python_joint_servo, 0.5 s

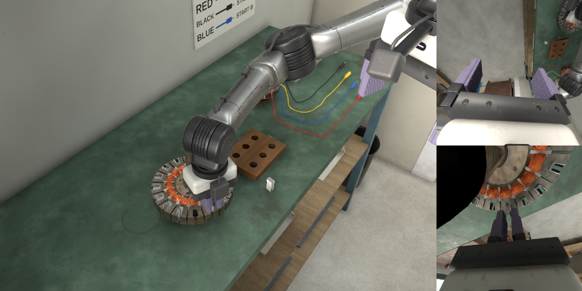R joints 67 27 -68 61 67 -89 122, 660 -238 112, 0 0 -100, -100 3 0, 12. L joints 100 11 -68 79 96 -115 71, 531 11 470, 0 0 -100, 0 -100 0, 94. Torso joints 369. Base. Camera 912 208 746, -38 -63 -68, -85 52 0
right.servo_j([1.170, 0.464, -1.190, 1.057, 1.166, -1.558, 2.128])
right.gripper.move(0.012)
left.servo_j([1.742, 0.194, -1.186, 1.378, 1.667, -2.009, 1.239])
left.gripper.move(0.094)
torso.move(0.369)
base.move(0.000, 0.000, 0.000)

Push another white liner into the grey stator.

right.servo_j([1.154, 0.461, -1.192, 1.047, 1.154, -1.533, 2.115])
right.gripper.move(0.009)
